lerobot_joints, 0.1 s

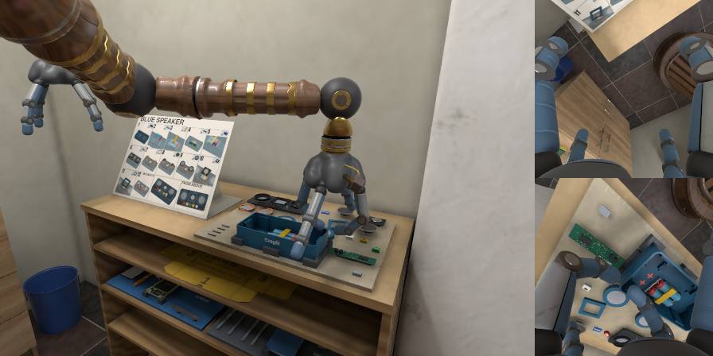R joints -31 72 97 111 110 91 26, 573 -455 65, 0 1 -100, 30 96 1, 22, tips 0 -21 163, 145 0 159, 0 21 163, -139 0 163. L joints 61 99 -91 116 -82 85 -35, 610 296 262, 0 0 -100, 0 -100 0, 195, tips 0 110 179, 110 0 179, 0 -110 179, -110 0 179. Torso joints 411. Camera -52 -509 373, 91 29 -29, 30 -95 1
{"right_j1.pos": -31.2, "right_j2.pos": 71.6, "right_j3.pos": 97.2, "right_j4.pos": 111.0, "right_j5.pos": 110.2, "right_j6.pos": 90.6, "right_j7.pos": 26.2, "right_grip.pos": 11, "right_thumb_x.pos": 0.0, "right_thumb_y.pos": -20.6, "right_thumb_z.pos": 162.8, "right_index_x.pos": 144.8, "right_index_y.pos": 0.0, "right_index_z.pos": 158.7, "right_middle_x.pos": 0.3, "right_middle_y.pos": 20.8, "right_middle_z.pos": 162.8, "right_ring_x.pos": -139.3, "right_ring_y.pos": 0.0, "right_ring_z.pos": 163.5, "left_j1.pos": 60.8, "left_j2.pos": 99.1, "left_j3.pos": -91.2, "left_j4.pos": 115.9, "left_j5.pos": -82.5, "left_j6.pos": 84.8, "left_j7.pos": -35.3, "left_grip.pos": 100, "left_thumb_x.pos": 0.0, "left_thumb_y.pos": 109.8, "left_thumb_z.pos": 178.8, "left_index_x.pos": 109.9, "left_index_y.pos": 0.0, "left_index_z.pos": 178.8, "left_middle_x.pos": 0.0, "left_middle_y.pos": -109.8, "left_middle_z.pos": 178.8, "left_ring_x.pos": -109.8, "left_ring_y.pos": 0.0, "left_ring_z.pos": 178.8, "t1.pos": 410.7}

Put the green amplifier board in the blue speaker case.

{"right_j1.pos": -25.4, "right_j2.pos": 71.4, "right_j3.pos": 96.8, "right_j4.pos": 109.0, "right_j5.pos": 110.5, "right_j6.pos": 89.9, "right_j7.pos": 25.0, "right_grip.pos": 11, "right_thumb_x.pos": 0.0, "right_thumb_y.pos": -20.6, "right_thumb_z.pos": 163.4, "right_index_x.pos": 145.5, "right_index_y.pos": 0.0, "right_index_z.pos": 157.9, "right_middle_x.pos": 0.3, "right_middle_y.pos": 20.3, "right_middle_z.pos": 162.7, "right_ring_x.pos": -144.3, "right_ring_y.pos": 0.0, "right_ring_z.pos": 159.5, "left_j1.pos": 60.8, "left_j2.pos": 99.1, "left_j3.pos": -91.3, "left_j4.pos": 115.8, "left_j5.pos": -82.5, "left_j6.pos": 84.9, "left_j7.pos": -35.4, "left_grip.pos": 100, "left_thumb_x.pos": 0.0, "left_thumb_y.pos": 109.8, "left_thumb_z.pos": 178.8, "left_index_x.pos": 109.9, "left_index_y.pos": 0.0, "left_index_z.pos": 178.8, "left_middle_x.pos": 0.0, "left_middle_y.pos": -109.9, "left_middle_z.pos": 178.8, "left_ring_x.pos": -109.8, "left_ring_y.pos": 0.0, "left_ring_z.pos": 178.8, "t1.pos": 410.7}
